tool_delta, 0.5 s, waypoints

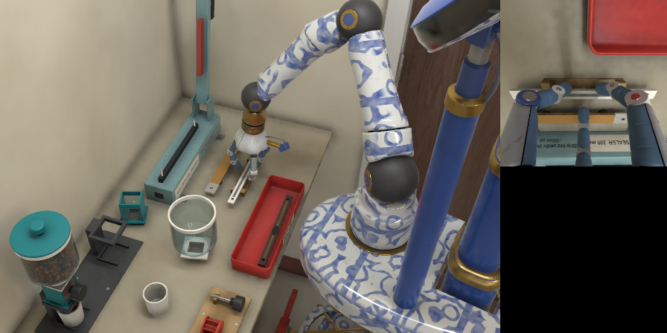R -15 1199 1193, -8 100 2, -76 -5 -64, 41, tips 0 -28 147, 25 14 147, -24 14 147. Base. Camera 2022, -1 71 71, 100 1 0

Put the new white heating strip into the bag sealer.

R501500513500500501499t500500500i499501500m500500500 B500500500
